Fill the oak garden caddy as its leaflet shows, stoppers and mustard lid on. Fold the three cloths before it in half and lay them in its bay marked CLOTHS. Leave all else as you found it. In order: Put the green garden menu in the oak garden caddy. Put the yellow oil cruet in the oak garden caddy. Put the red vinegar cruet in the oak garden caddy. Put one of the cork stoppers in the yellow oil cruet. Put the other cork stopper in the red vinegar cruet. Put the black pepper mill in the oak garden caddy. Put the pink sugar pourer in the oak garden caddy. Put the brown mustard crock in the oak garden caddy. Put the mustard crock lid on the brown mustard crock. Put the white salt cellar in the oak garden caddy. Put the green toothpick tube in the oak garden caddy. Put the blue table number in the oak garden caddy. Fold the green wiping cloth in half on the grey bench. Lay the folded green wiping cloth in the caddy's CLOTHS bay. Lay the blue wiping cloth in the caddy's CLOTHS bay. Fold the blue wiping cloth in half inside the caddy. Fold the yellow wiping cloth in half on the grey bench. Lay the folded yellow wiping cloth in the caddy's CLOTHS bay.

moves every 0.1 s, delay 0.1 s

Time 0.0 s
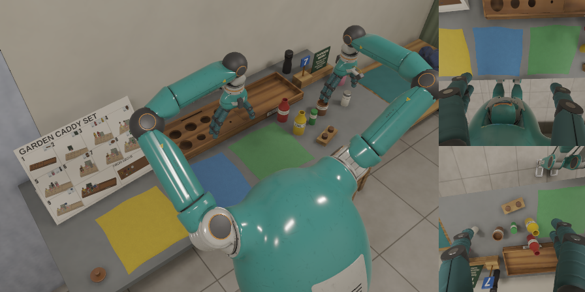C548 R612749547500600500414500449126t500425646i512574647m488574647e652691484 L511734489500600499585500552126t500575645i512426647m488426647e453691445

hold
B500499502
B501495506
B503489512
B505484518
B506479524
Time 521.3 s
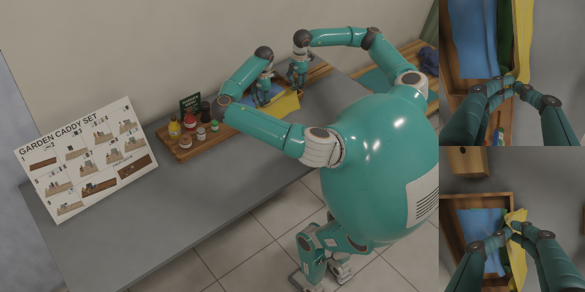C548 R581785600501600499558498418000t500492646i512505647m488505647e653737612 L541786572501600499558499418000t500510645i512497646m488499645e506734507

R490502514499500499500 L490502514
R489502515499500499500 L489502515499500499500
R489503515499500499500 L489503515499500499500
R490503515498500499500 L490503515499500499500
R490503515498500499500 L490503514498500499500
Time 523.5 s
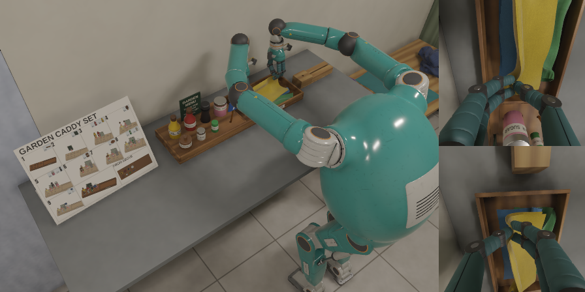C548 R564790623506599492558490419000t500492646i512505647m488505647e632738604 L525791595506599492558490419000t500510645i512497646m488499645e520736525

R499504502 L499504501
R499506502500501500500 L499506502
R499508502 L499507503
R499509503 L499508503500501500500
R499509503 L499509503
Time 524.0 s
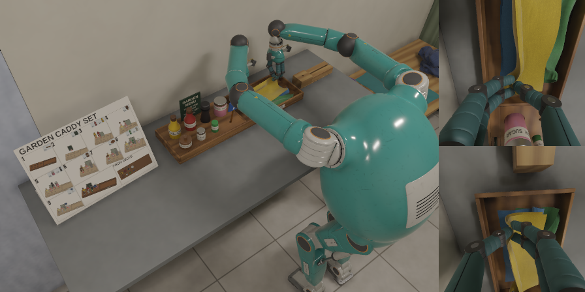C548 R564793624506599492557490419000t500492646i512505647m488505647e630739604 L524793596506599492558490419000t500510645i512497646m488499645e521737526

R499509503 L498509503
R499509503501500500500 L498509503501500501500
R499509503 L499509502
R499508502502500501500 L499508502501500501500
R499506502 L499507502502500501500
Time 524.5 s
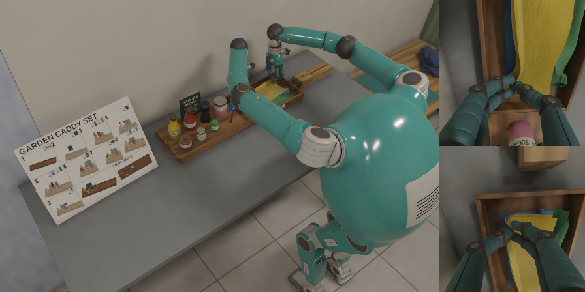C548 R563797625506600492557491419000t500492646i512505647m488505647e630741603 L524798597505600492557491418000t500510645i512497646m488499645e522739527

R500504502 L499505501
R500503501
R500503500 L499501501
hold
hold
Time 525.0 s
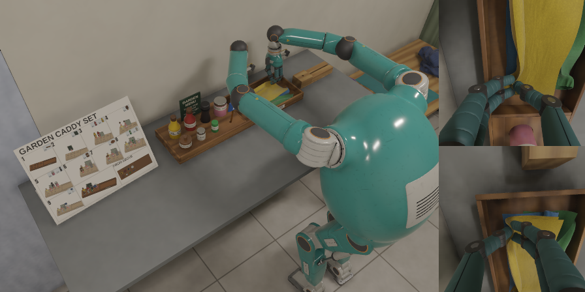C548 R563799626505600494557492418000t500492646i512505647m488505647e630742603 L523800598504600494557493418000t500510645i512497646m488499645e522740527

L500500500
R500500500
hold
hold
hold
R500500500
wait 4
Rt500517491i500488493m500487493 Lt500484492i500509495m500509495
Rt500505496i500499497m500499497 Lt500495496i500499498m500497499
Rt500492499i500510499m500511499 Lt500506500i500488501m500486501
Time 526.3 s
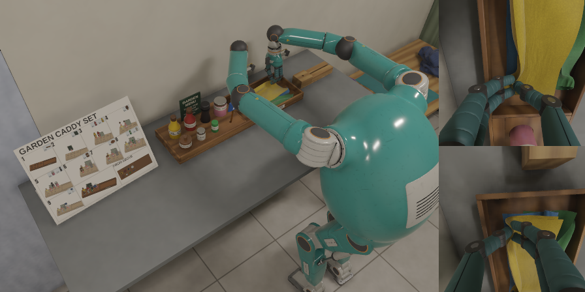C548 R563798626505600494557492418000t500492646i512506647m488505647e630742603 L523800598504600494557493418000t500510645i512497646m488499645e522740527

Rt500487500i500513500m500513500 Lt500510500i500485501m500483501
Rt500485501i500514501m500514501 Lt500512502i500484502m500483502
Rt500492501i500508501m500508501 Lt500507501i500492501m500491501
Ri500503500m500503500 Lt500502500i500497500
Lm500500501
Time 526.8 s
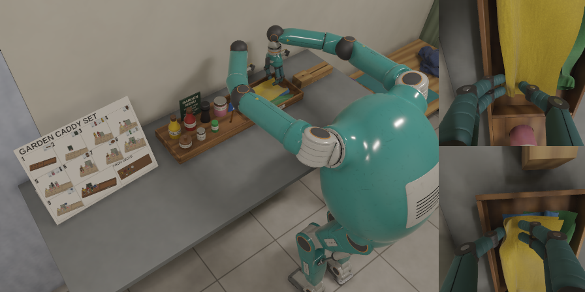C548 R563798626505600494557492418022t500480645i512519646m488519647e630742603 L523800598504600494557493418022t500520645i512481646m488481647e522740527

Rt500501500 Lm500501500
Lm500501500
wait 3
R500501501501500501500 L500499501
R499499502 L499497502501500501500
R499496503501500501500 L498494503
R497493504501500501500 L497492504501499501500
R497492505502500502500 L498492505501499501500
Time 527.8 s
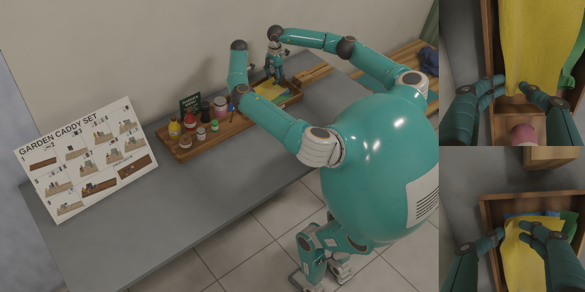C548 R562797627503600495557494418022t500480645i512519646m488519647e630741603 L522798599503600495557494418022t500520645i512481646m488481647e522739527

R496491505502500502500 L497491505502500502500
R497491505503500502500 L497491505503500502500
R497490504503500502500 L497490504503500502500
R498489504503500502500 L498489503503500502500
R499489503503500502500 L498488502503500502500
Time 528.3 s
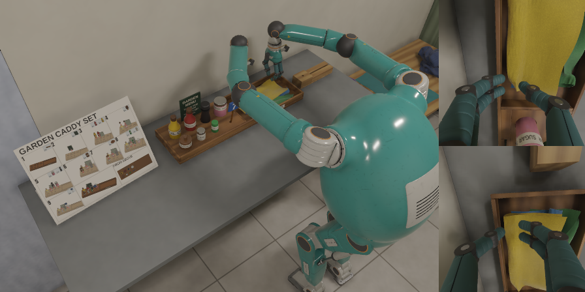C548 R560792629500600500558500418022t500480645i512519646m488519647e631738604 L521793601500600499558499418022t500520645i512481646m488481647e522736527

R500489500504500502500 L499489501503500502500
R500489499504500503500 L500489500504500503500
R500488499503500503500 L501488499504500503500
R501489499503500503500 L501488498504500502500
R501488500504500502500 L501489499503500502500
